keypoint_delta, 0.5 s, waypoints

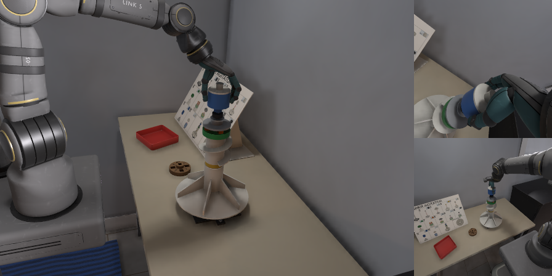R 46 307 806, 0 100 0, 100 0 6, 54, tips 10 6 104, 19 73 105, 3 72 105. Base. Camera 657, 2 47 88, 100 -5 0

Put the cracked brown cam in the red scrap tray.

R500472499473500499525500502t502487500i499516499m500516499 B500500500
